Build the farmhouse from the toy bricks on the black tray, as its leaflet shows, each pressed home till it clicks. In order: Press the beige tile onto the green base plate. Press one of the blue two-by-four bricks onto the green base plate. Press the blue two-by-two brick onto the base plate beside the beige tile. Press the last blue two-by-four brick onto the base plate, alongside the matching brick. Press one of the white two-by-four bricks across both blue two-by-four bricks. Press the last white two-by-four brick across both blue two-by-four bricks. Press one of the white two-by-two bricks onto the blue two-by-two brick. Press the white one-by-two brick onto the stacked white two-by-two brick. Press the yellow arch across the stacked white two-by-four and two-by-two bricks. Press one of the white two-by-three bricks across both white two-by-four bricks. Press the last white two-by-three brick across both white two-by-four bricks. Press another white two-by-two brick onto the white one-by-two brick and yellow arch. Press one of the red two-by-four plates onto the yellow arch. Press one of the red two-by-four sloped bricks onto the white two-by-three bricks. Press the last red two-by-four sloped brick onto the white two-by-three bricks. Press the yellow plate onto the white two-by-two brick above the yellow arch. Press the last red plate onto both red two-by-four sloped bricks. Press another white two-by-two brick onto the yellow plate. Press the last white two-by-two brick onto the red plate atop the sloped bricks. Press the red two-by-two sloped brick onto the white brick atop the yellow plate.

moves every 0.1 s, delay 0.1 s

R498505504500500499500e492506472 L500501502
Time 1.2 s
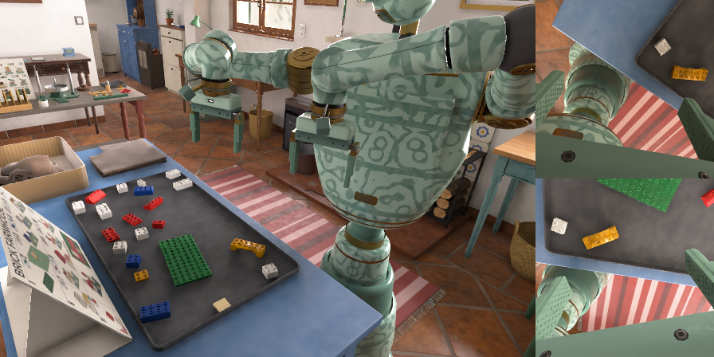C527 R470583455497600499410497544110e447547528 L530586421501600501411500546110e588509396

B499498500
B495493500
B490487500
L497500504 B485481500
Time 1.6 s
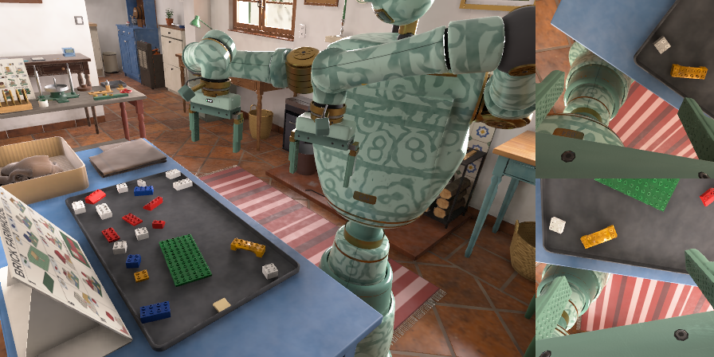C527 R470583457498600501410498544110e446547530 L529586422501600501411500546110e588509397

B480476500
B477472500
B475468501
B474466501
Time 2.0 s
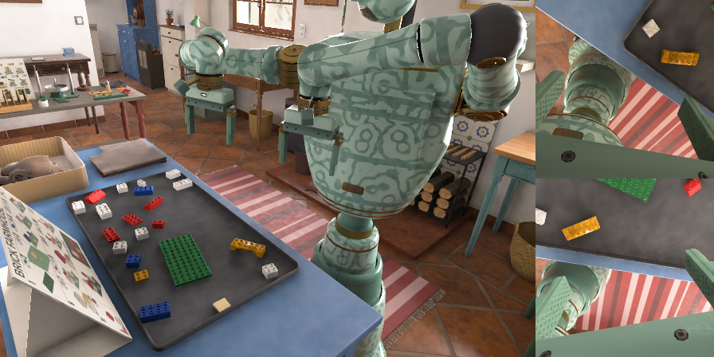C527 R464583470498600500410498544110e441547541 L523586435501600501411500546110e583509408

B474466500
B475468500
B476470500
B479474500
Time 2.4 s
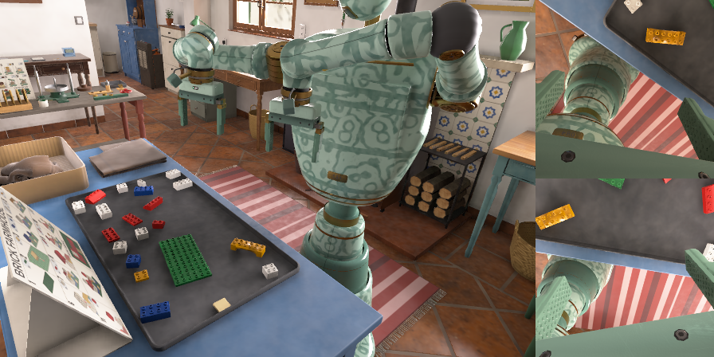C527 R456583486498600500410498544110e434547557 L516586452501600501411500546110e575509425

B483479500
B487482499
R506503489 B493489500
R508499486501500501500
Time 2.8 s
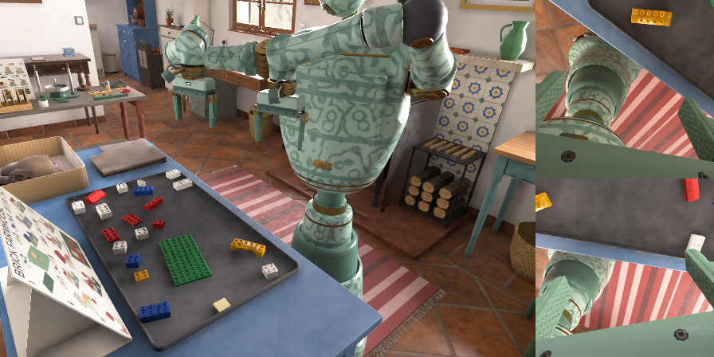C527 R450584500500600499410500544110e428548564 L509585464501600500411501546110e573509433

R505499492500500501500
R500500502
R498500505
hold
